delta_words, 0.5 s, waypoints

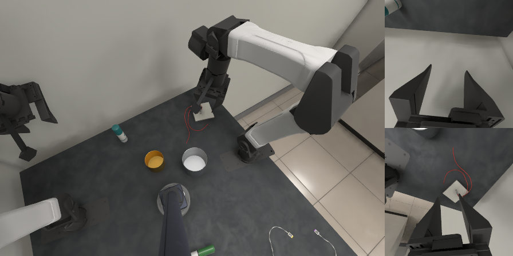R 47 496 363, -6 100 7, -95 -8 32, 43. L -442 456 267, -15 89 44, -92 4 -39, 75. Camera 628, 0 87 50, 100 0 0

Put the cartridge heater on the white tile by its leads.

R right 2 up 6 near 1 open 3 L right 0
